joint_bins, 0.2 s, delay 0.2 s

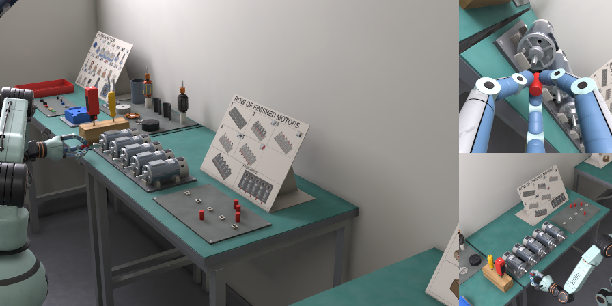R joints -69 63 75 72 -80 21, 403 571 847, 99 0 -12, 6 -87 49, 10, tips 0 -11 146, 11 7 146, -12 7 146. Torso joints 165. Base. Camera -421 -1660 1722, 52 78 -36, 83 -55 0

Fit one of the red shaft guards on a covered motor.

128 128 128 128 128 128 0 128 128 128 128 128 128 128 128 128 128 128 128 128
